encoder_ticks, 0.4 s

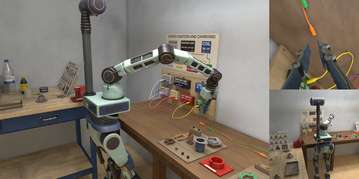R joints 51 63 36 64 -18 65 -100, 578 -274 96, 5 27 -96, -98 21 1, 21. Torso joints 405. Base. Camera -521 -1186 599, 50 83 -25, 86 -52 0
2628,2764,2453,2779,1844,2790,907,21,405,0,0,2048

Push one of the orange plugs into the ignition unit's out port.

2624,2778,2452,2765,1838,2793,889,21,405,0,0,2048
